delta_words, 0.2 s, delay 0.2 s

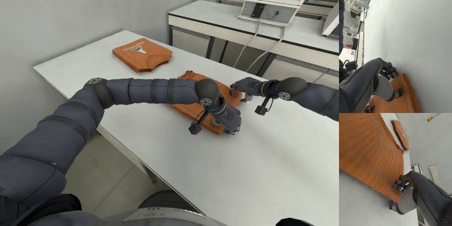R 327 437 440, 16 92 37, -70 -16 70, 36, tips 15 22 124, 21 73 125, 4 73 125, -13 72 122, -27 74 110. L 205 437 271, 12 92 37, -87 -8 49, 36, tips 15 -21 124, 21 -72 125, 4 -71 126, -12 -72 122, -28 -74 109. Base. Head 5 52. Camera 456, 0 79 62, 100 0 0

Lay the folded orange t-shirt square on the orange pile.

R left 4 down 3 away 5 tipaway 0 close 12t500505500i500492500m500494500r500491500l500493500 L left 5 down 2 away 4 tipaway 0 close 14t500494500i500507500m500509499r500508500l500508500 B500500500 E499500
